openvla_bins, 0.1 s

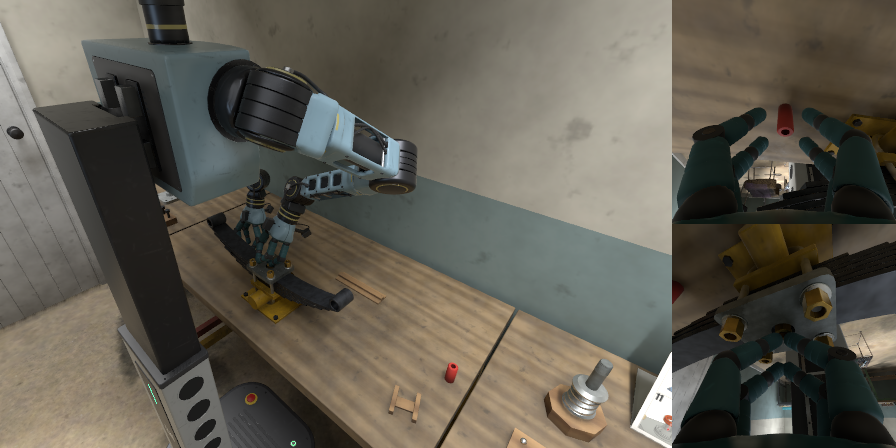R -196 101 949, -47 85 24, 46 47 -75, 0, tips 18 -9 129, 19 8 129, -19 5 128, -19 -6 128. L -288 68 1158, -17 94 29, 85 29 -44, 36, tips 19 26 131, 19 -26 131, -19 -26 131, -19 25 131. Base. Camera 740, 2 -85 -52

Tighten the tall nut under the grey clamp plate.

128 128 128 128 141 134 0 128 129 127 128 127 127 128 127 127 128 129 126 128 128 128 128 128 128 82 128 128 128 128 128 128 128 128 128 128 128 128 128 128 128
